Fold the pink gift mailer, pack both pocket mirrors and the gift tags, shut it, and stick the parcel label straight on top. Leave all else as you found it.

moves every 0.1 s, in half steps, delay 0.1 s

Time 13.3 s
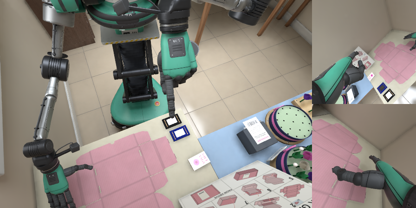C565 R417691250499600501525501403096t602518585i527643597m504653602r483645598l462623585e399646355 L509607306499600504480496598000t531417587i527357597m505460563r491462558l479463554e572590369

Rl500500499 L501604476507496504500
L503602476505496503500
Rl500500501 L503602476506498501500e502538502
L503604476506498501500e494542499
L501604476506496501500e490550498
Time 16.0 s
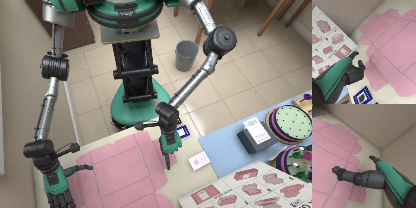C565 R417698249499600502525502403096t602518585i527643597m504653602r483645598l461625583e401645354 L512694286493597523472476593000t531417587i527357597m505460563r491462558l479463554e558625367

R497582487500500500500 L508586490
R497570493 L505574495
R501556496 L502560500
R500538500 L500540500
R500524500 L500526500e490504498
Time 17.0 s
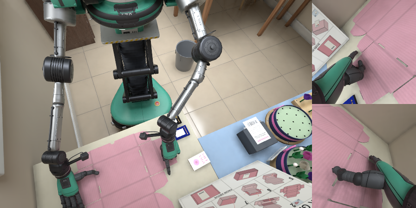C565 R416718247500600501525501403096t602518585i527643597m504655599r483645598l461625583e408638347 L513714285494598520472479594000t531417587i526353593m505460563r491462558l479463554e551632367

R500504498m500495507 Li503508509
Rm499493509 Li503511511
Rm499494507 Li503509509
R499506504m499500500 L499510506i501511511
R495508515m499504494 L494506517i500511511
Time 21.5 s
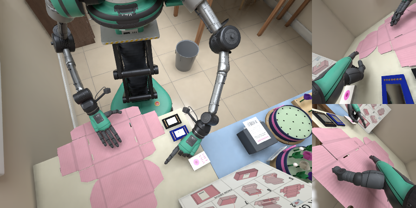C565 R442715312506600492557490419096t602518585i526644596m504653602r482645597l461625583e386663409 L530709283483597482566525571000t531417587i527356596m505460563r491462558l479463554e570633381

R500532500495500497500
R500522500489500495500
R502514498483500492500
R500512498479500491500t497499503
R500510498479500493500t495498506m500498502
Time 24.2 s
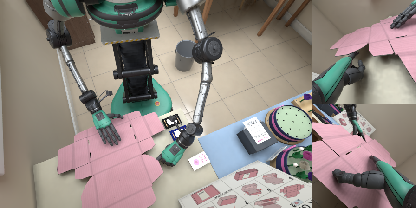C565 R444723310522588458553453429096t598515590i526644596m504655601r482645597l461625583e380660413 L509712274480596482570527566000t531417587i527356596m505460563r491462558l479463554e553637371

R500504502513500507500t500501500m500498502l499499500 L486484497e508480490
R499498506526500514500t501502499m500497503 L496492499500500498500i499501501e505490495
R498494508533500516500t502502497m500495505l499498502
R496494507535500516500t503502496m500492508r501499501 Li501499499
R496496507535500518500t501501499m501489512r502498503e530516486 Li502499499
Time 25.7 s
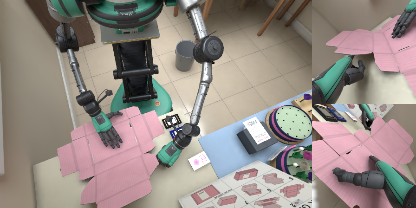C565 R442720313504600494557493418096t600517587i527644596m505657597r482646595l460623586e390665410 L506706276482597484573525563000t531417587i525356594m505460563r491462558l479463554e555634370

L468438550509524488500i504504506
L465442558512526482500i505505506
Rt498499502i500499502m500498502r502497504 L459450563519528471500i504505506
Rt498499503i500498503m500500501r503496506 L456458566525530461500
Rt497499503i500496504m500501498r504496506 L452472567530526447500i499499500e460422448
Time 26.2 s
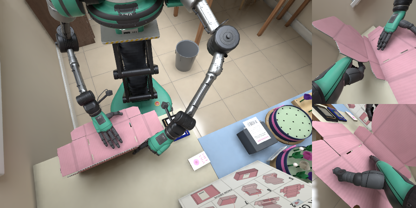C565 R442720313504600495557493418096t600518587i527645595m504658596r482647595l460623586e390665410 L498694290498600498588502548000t531417587i529362603m505460563r491462558l479463554e563618367

Rt497498504i500498502m500502497r504494508 L451488563532518441500i497493493e433432444
Rt496498504i501499501m500497503 L454506549527508445500t499500498i495491489e415454450
Rt496498505i501496504m500494508r503497503 L459520536521502453500t499500500i498495494
L466532523513498468500t500500501i503496494
Rt498500502i499497503m500491511r498501498 L476538517509500479500i509496494
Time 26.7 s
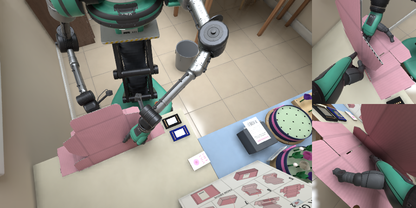C565 R442720313504600495556494418096t599516589i527644595m504658596r483647595l460623586e390665410 L488694302538591517582458539000t530417587i522353593m505460563r491462558l479463554e545609356

Ri499497504m500488514r498498501 L488528510507500489500i513497494
Ri499496505r498496504 L495514503503502495500i513497494
Ri499495506m502488514r499494506 Li513498495
Ri500495507m503487514r500494508 L497508505i513498495
Rt500501501i501495506m504488513r501496506 Li511500498
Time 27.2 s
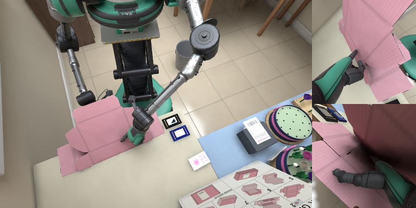C565 R443720313504600494557493418096t599516589i526643598m503656599r481644597l460623586e390665410 L487697302541589519580455540000t530417588i528350588m505460563r491462558l479463554e542610355

L495504503i510502502
L505494487i508506508
R496520507t501502499i501504495m501497503r501504494 L516482465503504497500i506510513
Rt502502498i501504494 L530480447503502497500i501511514
Ri500504494r501504494 L546488441503498497500i493507510
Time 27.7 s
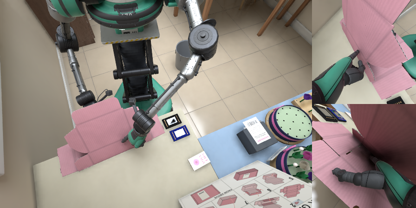C565 R442720313504600495557494418096t602518586i527646593m504659595r483648593l460623586e390665410 L491694295542589520580454539000t530417588i533359600m505460563r491462558l479463554e540610354

Rt499500501i500504494m500491511r500500499 L566496460500494498500i488500501
R499510504t498499502i499499501m500488514r500496505 L584496484500490500500i490495494e547488509
R499490504t497499504i499496505r499492510 L595496515498486502500i498495494
R499466506 L599498541498484502500i503495495
R493450511507500506500i500497504m501495506r500498502 L600500555500482502500i504496496
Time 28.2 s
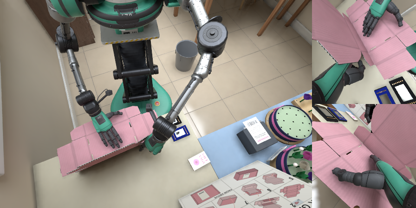C565 R442716314502600497557496418096t600517590i526644595m504650606r482642601l460623586e389665410 L514693297539589524575455548000t530417588i525356596m505460563r491462558l479463554e554608359

R485446519503502503500m501499502r500502498 L595498560500482502500i502499498e599476551
R468462542502506500500m500503497 L565496576502478500500i501502502
R450486567500512500500m500502498 L526494592504474499500i501499499
R441502581498514500500m500502498 L484494597505472497500i501496495
R438506583498514500500e477458603 L451494591508474494500i501496495
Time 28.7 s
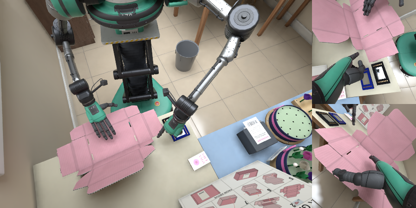C565 R433710326502600497551496414096t599517590i527643597m505653602r482645598l460623586e383659424 L523692316533589531564454561000t530417588i527355596m505460563r491462558l479463554e574602371

R439508581498514500500e482452600 L422496566510478492500i500499499
R439510581498514498500m500500499e486444597 L404498536510484490500e443496452
R439510581498514498500 L394500499510492490500e414504438
R442508577498512500500m500500499 L392502470510498490500e393514437
R462504551498508500500 L393504457510502492500e380524442
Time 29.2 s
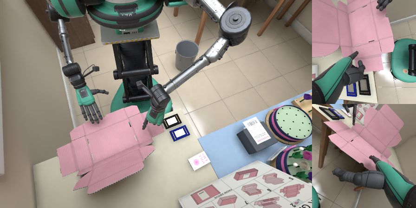C565 R417712347503600494540493409096t599517590i527643597m505653602r482645598l460623586e378644448 L500692323536583543553444564000t530417588i527354595m505460563r491462558l479463554e559602360

R483502521 L394504454510502492500e377526456
L397510454510502492500e372532469
R500500498502500502500 L405514456508504494500e371536483
L435528471e403540495
L468542487500502498500e447546509
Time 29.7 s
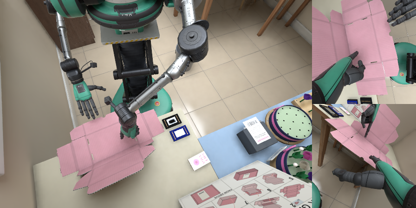C565 R415712349502600494539493408096t599517590i527643597m505653601r482645598l460623586e379641451 L475695312542577549550436558000t530417588i527354595m505460563r491462558l479463554e528611353

L498544500e485546511
L507536504e502536511
L511530507e512524509
L512532511i500498498
L510530508i500496495
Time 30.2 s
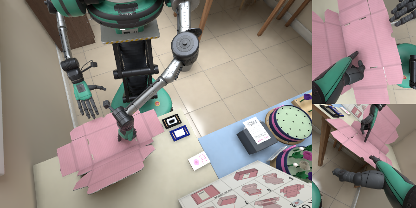C565 R415712350502600493539493408096t599517590i527643597m505653601r482645598l460623586e379642451 L475702313540579546552439560000t530417588i527353593m505460563r491462558l479463554e528618355

Li500496494
L505522503i500496494
Li500500499
Li500503505
Li500505507
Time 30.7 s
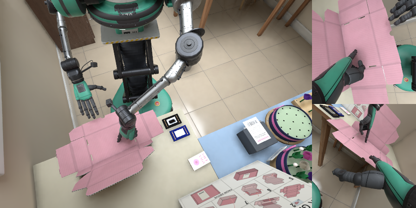C565 R415712350502600493539493408096t599517590i527643597m505653601r482645598l460623586e379642451 L475703313538581545553441561000t530417588i527350588m505460563r491462558l479463554e530619355

R499502496 Li500505507
Li501508511
R497502495 Li501511514
hold
Li501511514
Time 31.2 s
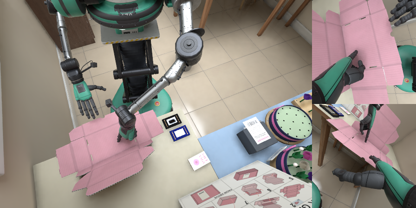C565 R415712349502600493539493408096t599517590i527643597m505653601r482645598l460623586e378642451 L475703312538581544554442561000t530417588i528352591m505460563r491462558l479463554e530619355

Li500511513
Rt492503507m499487513r502489511l503495506
Rt487517510r503487512l504497504 Li500509511
Rt485526510m499486512r503487511l504497504
Rt482532504m499485510r501486510l500491508 Li500508509
Rt478533497m499484510r499485509l494487509 Li500505507
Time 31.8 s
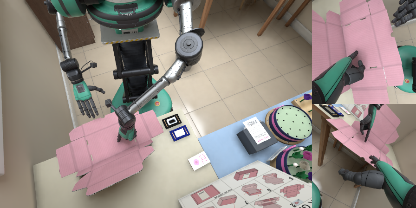C565 R415712349502600494539493408082t583542601i527643597m503635618r485628613l464617592e378642451 L475703312538581544554442561000t530417588i527353592m505460563r491462558l479463554e530619355

Rt477532491m497484508r494484508l493487509 Li500505506
Rt478528487m499483507r496483507l494486507 Li499507509
Rt480521486m501483506r498483506l495485506
Rt486512488m503483505r501483504l498486505 Li499509512
Rt494506492m502482504r502483503l501486504 Li499508510
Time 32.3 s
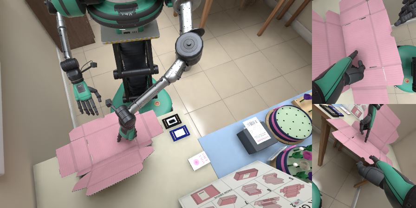C565 R415712349502600493539493408030t552582586i527643597m503610629r481603624l455595604e378642451 L475703312538581544554442561000t530417588i527352591m505460563r491462558l479463554e530619355

Rm501482502r503483502l503487503 Li500506508
Rm500482501r503483501l504487502 Li501502504
Rm500482500r502483499l505487501 Li502500500
Rt499500500m500483498r502484498l505487500 Li502499499
R504502501m500483497r502484497l505488499 Li502499498
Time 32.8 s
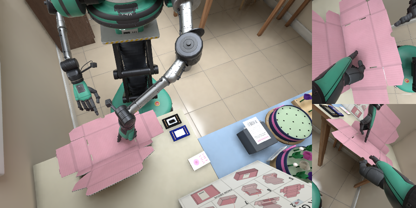C565 R415712349502600493539493408012t549585580i527643597m504581632r485575625l459573608e378642451 L475703312538581545553441561000t530417588i528351590m505460563r491462558l479463554e530619355

R523514526502498500500t498499501m500483496r502484496l505489498 Li501500500
R543528553m501484495r502485495l505489497 Li500504506
R546546551500498500500m501484494r502485494l504489496 Li499509513
R536558531t499500501m500485493r502486493l503490496 Li498510514
R524562501498498498500m500486492r502487492l503490495 Li498510514
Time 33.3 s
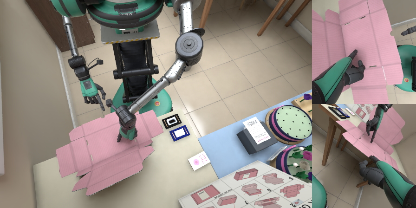C565 R423719359502600494540493409000t546584581i527643597m505554624r488550618l467554604e386641456 L475703313538581545553441561000t530417588i528351589m505460563r491462558l479463554e530619355

R517556479497498497500m500486491r502487491l503491494 Li498510513
R517532459m500487490r502488490l503491494 Li499509511
R520502447498498500500t501500499m500488489r502489490l504491493 Li500508510
R506474454500486500500t502501499m500489489r501490489l504492493 Li502507508
R489456469500472500500t503501498m501492490r501491489l504492492 Li502506507
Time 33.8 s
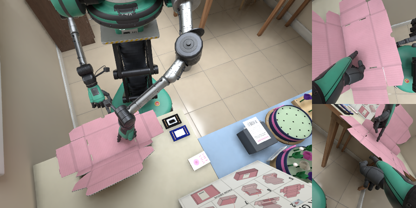C565 R428727351504600492542491410000t547584581i527643597m505532608r491530603l473539594e386649448 L475703312538581544554442561000t530417588i527353592m505460563r491462558l479463554e530619355

R485444474500472500500t503501497i500502498m501495492r501494491l503492491 Li502505507
R496440472500484498500t500499500i500504495m500498494r501497493l502493491 Li501509511
R507442467500494498500t492497506i500508491m500499495r500499495l500493490 Li501511513
R515446458500498498500t489497507i499510488m500500495r500500495l499495491 Li500511513
R519452451507500504500t488498505i498509487m500500495r500500496l499497492e512534458
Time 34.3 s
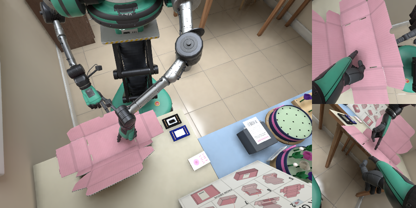C565 R427713344504600494556493418000t542584585i527643598m505526595r492522589l476526578e373647438 L475703312538581544553442561000t530417588i528352592m505460563r491462558l479463554e530619355

R522454446514500509500t489499502i497506491m500500495r500501496l499499494e518546436 Li499511513
R526460440522500513500t492500501i497504493m500501495r500501496l500500495e521554406
R527468436527500516500i497505494m500501495r500501496l500501496e524554382
R524484440529500519500i498505494m500501496r500501495l500501496e531546382 Li500510512
R522498448525502518500m500501495r500501495l500502496 Li501510512
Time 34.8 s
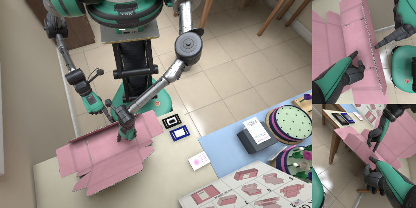C565 R433705331491599513556516419000t530583587i525644597m505527587r492523581l475526569e379660415 L475703312538581544553442561000t530417588i527353592m505460563r491462558l479463554e530619355

R518510457521502515500i501504494m500501495r500501495l500502496 Li502508510
R515518462518502510500i502504494m500501495r500501495l500502496 Li502506508
R510520474515502507500i502504494m500502495r500502496l500502496 Li506505506
R506518483511502507500m500502496r499502496l500502496 Li512504505
Ri500505494m500502496r499502496l500502497 L506520510512504490500t500501498i512502502
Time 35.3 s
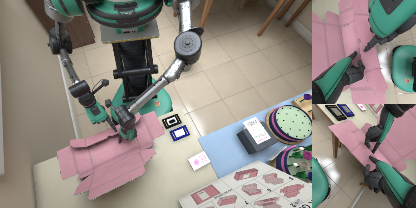C565 R435705326485597521555526421000t530583587i528643597m506529579r492526574l475529563e384662403 L475703312538581545551441562000t530416587i522352591m505460563r491462558l479463554e530619355

Ri499505494m500502496r500502496l500503497 Lt500504501i512501501
R504516493i497505494m500502496r500502496l500503497 Lt499507504i512502502
R496498507i497504494m500502496r500502496l500503497 Lt498507504
R486478524m500502496r500502496l500503497 Lt499505502i512505506
R474456533512500509500i499504493m500503496r500503496l500503497 Lt500501498i511506507
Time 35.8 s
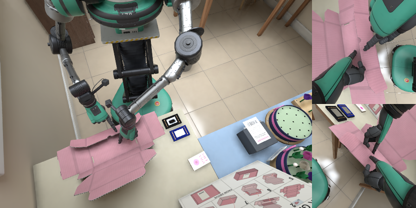C565 R435704327485596522555527421000t530583587i526646594m506532573r491529567l474533557e383662404 L476703312538581545551441563003t529423588i525350588m505460563r491462558l479463554e531619355

R463444539510498508500i500500499m500503497r499503497 Lt502496496i511506507
R449442536512498509500i501496504m500503496r499503497l501502499 Lt501494498i512505506
R435444526514496509500i503493509m500503496r499503497l501501499 Lt501495500i512504505
R422458493513494507500i503496506m500503496r500503497 Lt500497501i512504503
R411474458511494507500i501498503m500503497r500503497l501500500 Lt500499502i512504505
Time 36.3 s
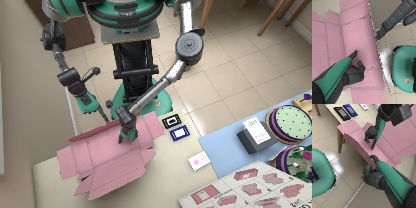C565 R423689335478593529555536425000t530583587i528642598m505537566r490534562l475537554e374657405 L476703312537581545551442563000t530418586i527351589m505460563r491462558l479463554e531618355

R404484433511496507500i499501499m500503498r500503497
R402488427511496507500
R404490425509494506500i499502498 Li509509511
R409492430507494506500 Li508511514
R441496454
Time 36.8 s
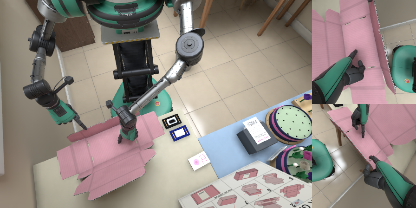C565 R398685318472589535556545431000t530583587i527643597m505541564r490538558l476537555e368650390 L476703312537581545551442563000t530417588i528350588m505460563r491462558l479463554e531618355

R476498480502500502500 Li507511514
Li506511513
L505518515i506509511
Li507506508
R498502498 Li507505506
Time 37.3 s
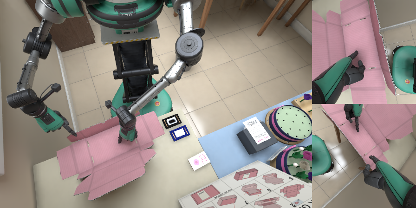C565 R393685314470588537556547432000t530583587i527644597m505541564r490538558l476537555e368649389 L475703311537581545552442563000t530417588i527353592m505460563r491462558l479463554e530618355

R495504478 Li508503504
R489510438e522498450 Li508502502
R483514402 Li509503503
R482516387 Li509506507
R485516386 Li508509512
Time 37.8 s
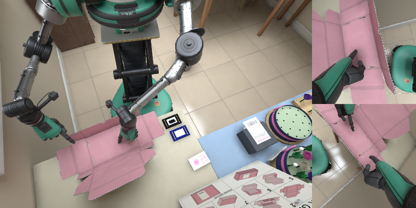C565 R391687301470588537556547432000t530583587i527644597m505541564r490538558l476537555e374647374 L476703312538581545551441563000t530417588i527349587m505460563r491462558l479463554e531618355

R493516386498502502500 Li508511514
R507518387498506502500 Li508511514
R525520389498512500500 Li509512514
R534520403500512502500
R537520424500510502500 Li509510511
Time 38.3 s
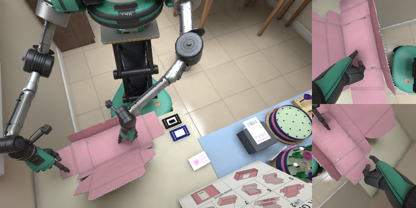C565 R393691273473588540552548429000t530583587i527644597m505541564r490538558l476537555e391635350 L475703311537581545552442563000t530417588i527352591m505460563r491462558l479463554e530618355

R538522441498508502500
R542524460498506502500 Li509509510
R550530487 Li508510512
R544534514 Li507511513
R525528536 Li507511512
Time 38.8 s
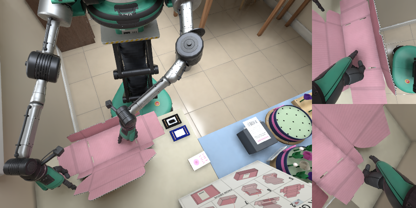C565 R405697264474587542547549427000t530583587i527644597m505541564r490538558l476537555e403629342 L476703311537581545552442563000t530417588i528352591m505460563r491462558l479463554e530618355

R501512549498494500500 Li507508510
R483498556500484500500 Li507505507
R481486555500480498500 Li508502503
R491482557502486498500i502498502 Li506501501
R508482555504492501500i504497503
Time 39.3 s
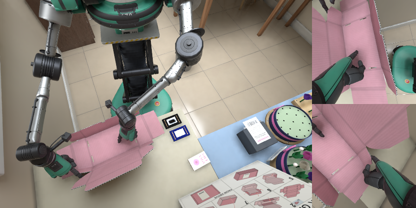C565 R403697276470588537554547431000t530583587i525644596m505541564r490538558l476537555e390644357 L476703312537581545552442563000t530417588i528351590m505460563r491462558l479463554e531618355

R525482551i505496504 Li504502503
R540486540i505497503 Li503503505
R551494528i505499501 Li502504506
R559502513i504502498 Li502506508
R563512502i503504496 Li503508511
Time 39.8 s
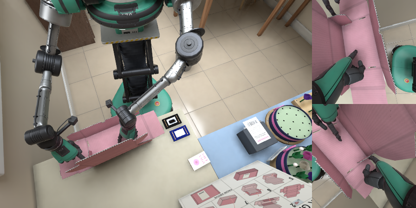C565 R412693287469587537555549432000t530583587i529640600m505541564r490538558l476537555e389649363 L476703312538581545552441562000t530417588i527350589m505460563r491462558l479463554e531618355

R558516488i499505494 Li504510513
R547520482i496506493 Li505511514
R531516480i493505494 Li506511513
R515510489i493502497 Li507509511
Ri496499501 Li507508509
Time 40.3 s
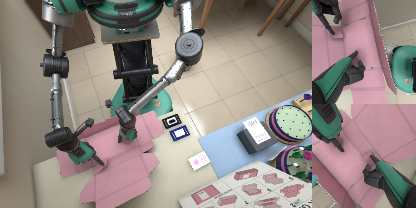C565 R424697285469587538555549433000t530583587i523648592m505541564r490538558l476537555e397649359 L475703312537581545552442562000t530417588i527353592m505460563r491462558l479463554e530618355

Ri501498502 Li508506508
Ri506496505 Li507506507
Ri510493507 Li507506507
Ri510491508 Li506504505
Ri507493506 Li506502503
